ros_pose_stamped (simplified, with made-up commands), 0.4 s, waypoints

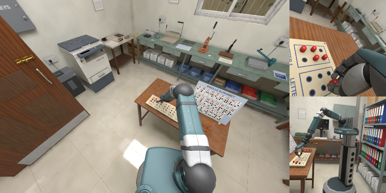R 682 148 81, 0 0 -100, 98 21 0, 8, tips 15 35 124, 21 59 125, 4 57 125. Base. Camera 15 190 962, 62 14 -78, 22 -98 0
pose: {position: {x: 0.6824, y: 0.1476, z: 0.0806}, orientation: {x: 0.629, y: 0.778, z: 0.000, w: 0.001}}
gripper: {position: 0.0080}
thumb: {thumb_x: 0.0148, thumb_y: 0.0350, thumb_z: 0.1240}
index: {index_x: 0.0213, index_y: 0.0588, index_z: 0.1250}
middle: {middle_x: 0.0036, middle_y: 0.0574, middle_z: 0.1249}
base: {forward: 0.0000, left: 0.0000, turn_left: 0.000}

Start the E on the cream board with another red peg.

pose: {position: {x: 0.6821, y: 0.1482, z: 0.0778}, orientation: {x: 0.630, y: 0.777, z: 0.001, w: 0.002}}
gripper: {position: 0.0000}
thumb: {thumb_x: 0.0159, thumb_y: 0.0432, thumb_z: 0.1218}
index: {index_x: 0.0208, index_y: 0.0530, index_z: 0.1232}
middle: {middle_x: 0.0042, middle_y: 0.0537, middle_z: 0.1234}
base: {forward: 0.0000, left: 0.0000, turn_left: -0.001}
